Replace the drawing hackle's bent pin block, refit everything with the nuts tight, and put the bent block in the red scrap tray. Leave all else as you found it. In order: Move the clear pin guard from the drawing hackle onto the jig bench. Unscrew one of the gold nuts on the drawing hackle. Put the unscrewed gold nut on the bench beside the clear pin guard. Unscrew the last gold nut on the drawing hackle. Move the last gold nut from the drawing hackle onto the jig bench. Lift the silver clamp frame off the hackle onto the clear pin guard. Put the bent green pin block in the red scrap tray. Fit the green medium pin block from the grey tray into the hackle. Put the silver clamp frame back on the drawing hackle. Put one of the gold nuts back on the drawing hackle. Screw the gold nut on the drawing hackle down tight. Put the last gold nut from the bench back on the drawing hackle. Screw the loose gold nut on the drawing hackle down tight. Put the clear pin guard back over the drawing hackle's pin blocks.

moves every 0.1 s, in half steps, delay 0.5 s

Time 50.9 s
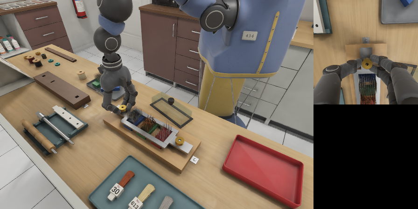C542 R466611373500600500549500587020t500479676i515524679m485519677e457479474

R484492497m500497499
hold
Rt500514494m500501500
hold
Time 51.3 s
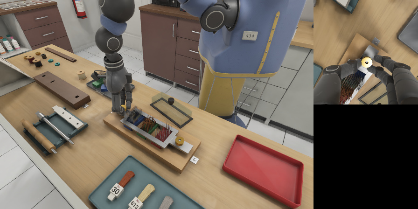C542 R469610373501600501498499600019t500481675i515533681m485511675e461475472

Ri500471491
R501498503500500500500
hold
Rt500515494m500499500
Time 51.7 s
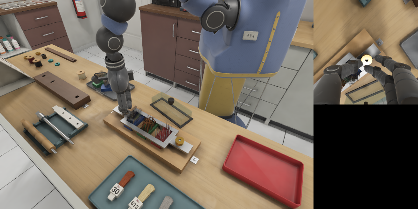C542 R469610374503600502486499599016t500482675i515535681m485507673e461474472

Ri500474492
hold
Rt500513495
Rt500512495i500475492m500501500
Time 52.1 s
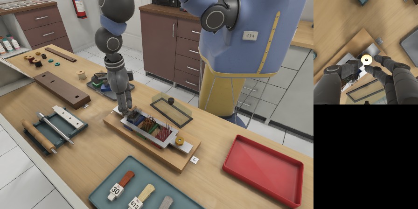C542 R470611374505600503487498599015t500482675i515531681m485508673e460475472

R492496500497498503500t500508497i500483495
R480494496495498509500t500502499i500496499m500501500
R473488494494498513500t500499500i500501500
R475480494t500498499i500500499m500502500
